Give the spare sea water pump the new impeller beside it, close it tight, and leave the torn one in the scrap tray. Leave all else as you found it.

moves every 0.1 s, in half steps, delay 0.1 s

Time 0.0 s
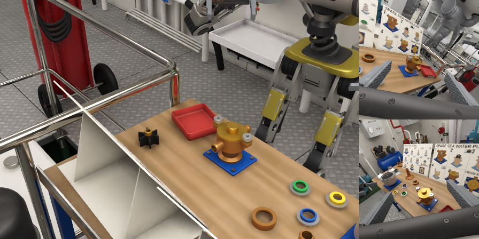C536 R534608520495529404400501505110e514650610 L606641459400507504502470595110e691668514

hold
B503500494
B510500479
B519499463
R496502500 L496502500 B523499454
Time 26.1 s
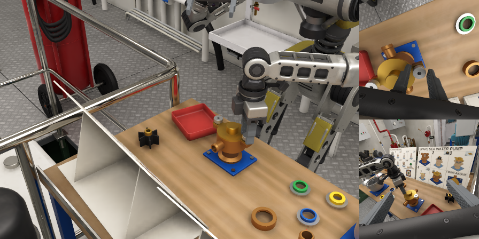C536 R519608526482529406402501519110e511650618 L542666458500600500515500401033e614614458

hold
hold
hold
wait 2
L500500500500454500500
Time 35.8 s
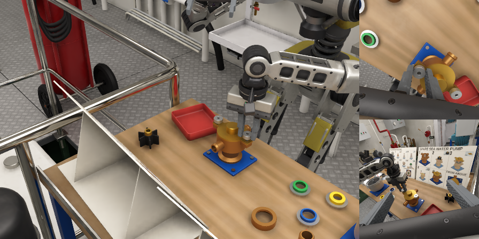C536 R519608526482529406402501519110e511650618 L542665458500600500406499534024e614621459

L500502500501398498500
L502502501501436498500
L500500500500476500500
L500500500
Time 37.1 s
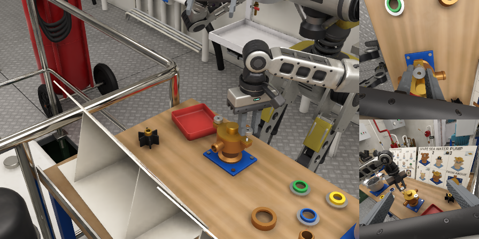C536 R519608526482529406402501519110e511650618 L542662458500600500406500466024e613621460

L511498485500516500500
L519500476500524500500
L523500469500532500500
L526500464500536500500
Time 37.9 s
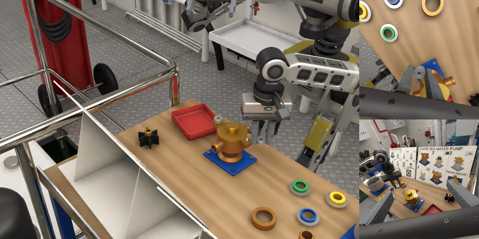C536 R519608526482529406402501519110e511650618 L550662448500600500400500503024e620620457

L520516470500536500500
L520526474500536500500
L518530478500538500500
L512530484500538500500
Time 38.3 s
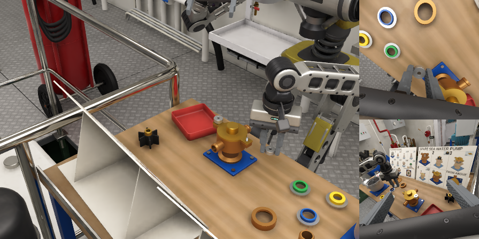C536 R519608526482529406402501519110e511650618 L554665441500600500405500531024e624620456

L509528489500536500500
L508528491500536500500
L505528491500536500500
L504528493500536500500
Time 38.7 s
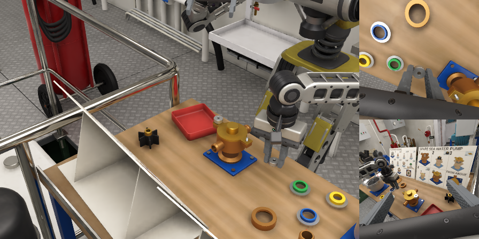C536 R519608526482529406402501519110e511650618 L557672438500600500419500559024e627622456

L505530496500538500500
L505532496499538502500
L502534497499536502500
L501536498500536500500
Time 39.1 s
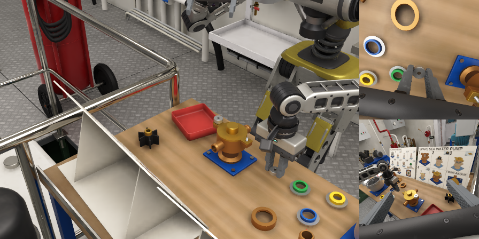C536 R519608526482529406402501519110e511650618 L558678437500600500436500577024e627624456

L500538500500536500500
L501534498500532500500
L501532498500528500500
L500528500500516500500
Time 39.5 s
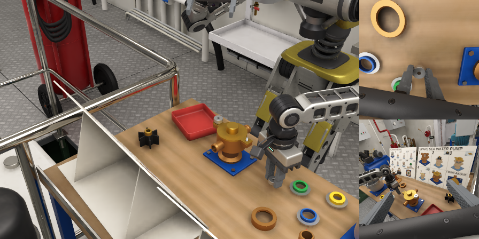C536 R519608526482529406402501519110e511650618 L558686437500600500458500591024e627626457

L500524500500506500500
L500516500
L500508500
hold
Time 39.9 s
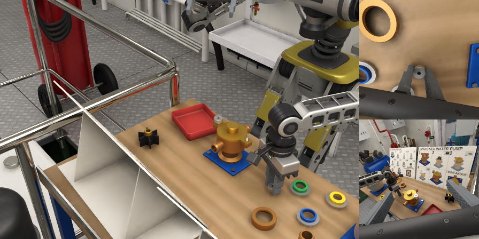C536 R519608526482529406402501519110e511650618 L558691437500600500465500594024e627628457

hold
L500500500500500500515
hold
hold
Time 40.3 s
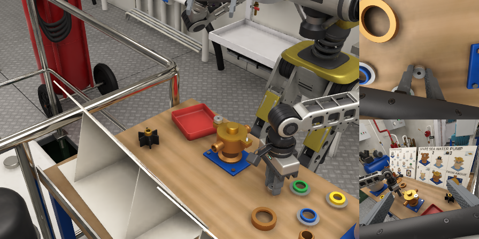C536 R519608526482529406402501519110e511650618 L558691437500600500465500594039e627628457

hold
L500492500500502500500
L500474500500506500500
L499458502500514500500
L499452502500526500500
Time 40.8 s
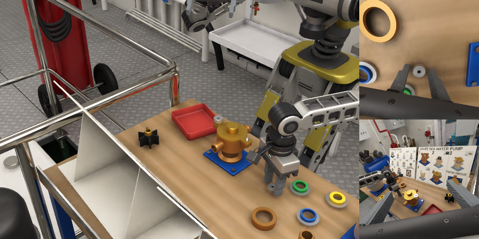C536 R519608526482529406402501519110e511650618 L558689437500600500467500594039e627627457

L499450502500534500500
L498450503500538500500
L494452506500538500500
L493456508500538500500
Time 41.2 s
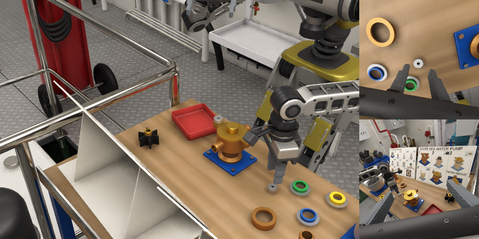C536 R519608526482529406402501519110e511650618 L558678437500600500489500599039e628623456

L492460509501540498500
L492462509500540500500
L490464513500538500500
L490464513500538500500
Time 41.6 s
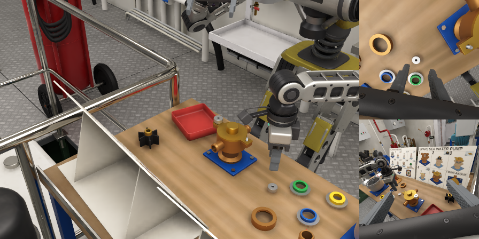C536 R519608526482529406402501519110e511650618 L556668439500600500522500597039e626618455

L487466515500538500500
L486468517500538500500
L482470522501538498500
L479472525500538500500
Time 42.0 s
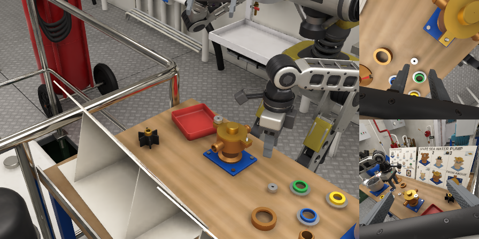C536 R519608526482529406402501519110e511650618 L553662442500600500546500589039e624616455

L477476528500538500500
L476478530500538500500
L474484533500538500500
L472488537500538500500
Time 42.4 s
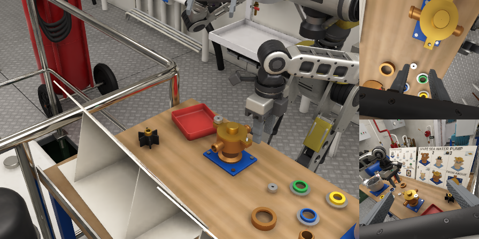C536 R519608526482529406402501519110e511650618 L549656448500600500569500572039e619613456

L469490538500538500500
L468494539500538500500
L467498541500538500500
L467500541500538500500
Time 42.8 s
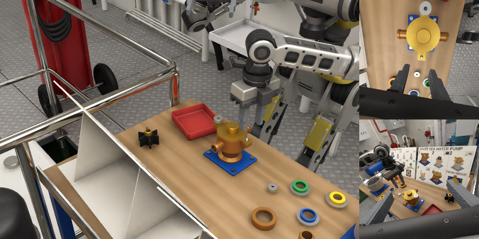C536 R519608526482529406402501519110e511650618 L542654456500600500587500549039e613612458

L468502539500538500500
L469504538500540500500
L471504534500540500500
L475504532500538500500
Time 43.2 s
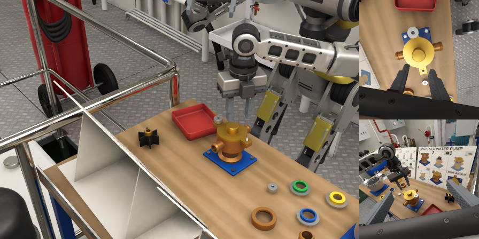C536 R519608526482529406402501519110e511650618 L535654465500600500598500522039e606612461

L477506528500538500500
L478508526500538500500
L476514530500538500500
L472522537500538500500
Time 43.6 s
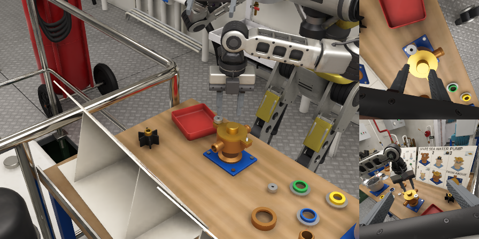C536 R519608526482529406402501519110e511650618 L530656471500600500600500493039e601611465

L473530535500534500500
L482534522500528500500
L492534509500520500500
L499532502
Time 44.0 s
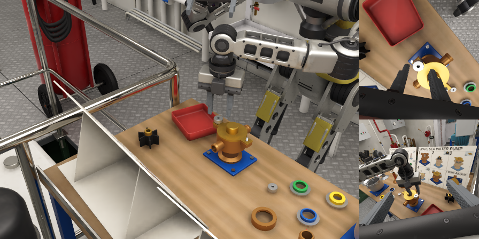C536 R519608526482529406402501519110e511650618 L525662478500600500595500468039e596614469

L500526500
L500514500
L500506500
hold
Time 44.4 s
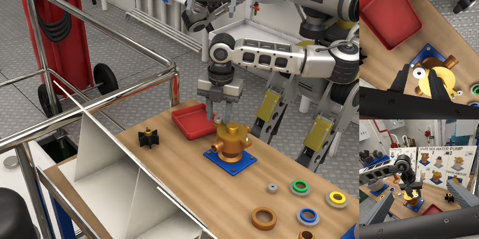C536 R519608526482529406402501519110e511650618 L525667478500600500593500464039e596616469

hold
L500500500500500500460
hold
hold
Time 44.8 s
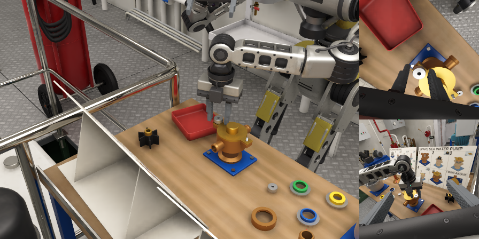C536 R519608526482529406402501519110e511650618 L525667478500600500593500464025e596616469

hold
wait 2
L500500500500458500500
L500498500502414501500
L500498500502396501500
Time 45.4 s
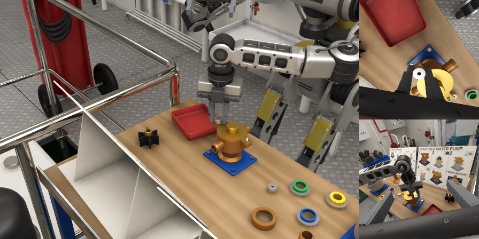C536 R519608526482529406402501519110e511650618 L525667478500600500599500485024e596616469

L500498500500396500500e501512503
L500498500500396500500
L500498500500396500500
L500498500500396500500
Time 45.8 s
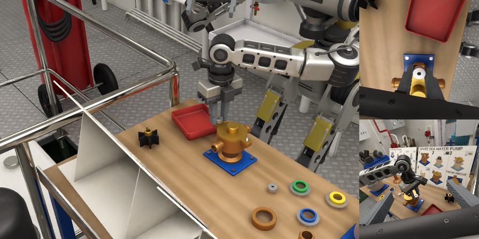C536 R519608526482529406402501519110e511650618 L525667478500600500581500558024e596618469

L500498500500396500500
L500498500500396500500
L500498500500396500500
L500498500500396500500
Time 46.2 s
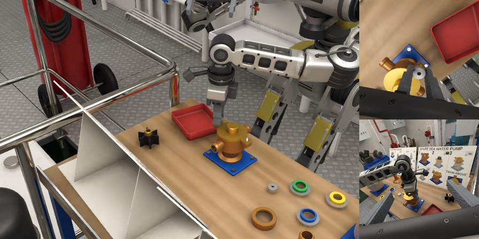C536 R519608526482529406402501519110e511650618 L525667478500600500508500600024e596620470

L500498500500394500500
L500498500500394500500e500514504
L500498500500396500500
L500498500500396500500
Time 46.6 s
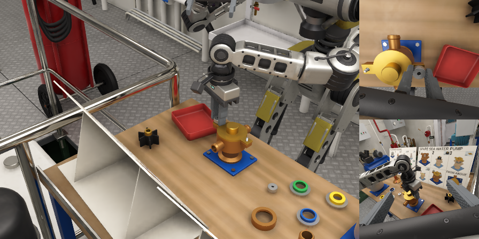C536 R519608526482529406402501519110e511650618 L525667478500600500436500577024e596623471

L500498500500396500500
L500498500500396500500
L500498500500396500500
L500498500500396500500
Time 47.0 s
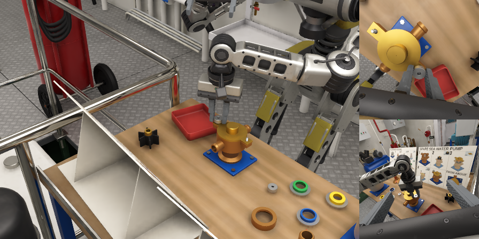C536 R519608526482529406402501519110e511650618 L525667478500600500402500520024e596624471

L500498500500396500500
L500498500500396500500
L500498500500396500500e494516510
L500498500500396500500
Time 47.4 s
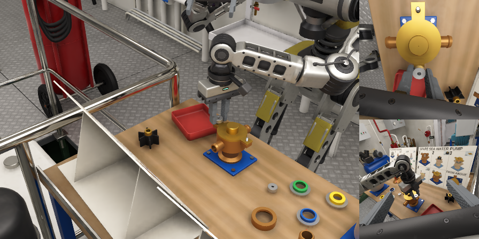C536 R519608526482529406402501519110e511650618 L525667478500600500422500438024e595628473

L500498500500402500510
L500498500500438500509
hold
hold
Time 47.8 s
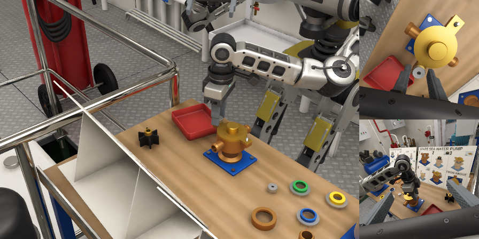C536 R519608526482529406402501519110e511650618 L525667478500600500458500409033e595629474

L500502500501508498500
L500500500500546500500
L500500500500588500500
L500500500500608500500
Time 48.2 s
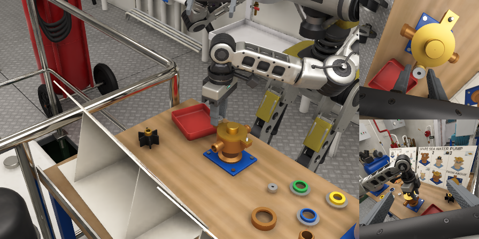C536 R519608526482529406402501519110e511650618 L525667478500600500439500421033e595629474

L500500500500612500500
L500500500500612500500
L500500500500612500500
L500500500500612500500
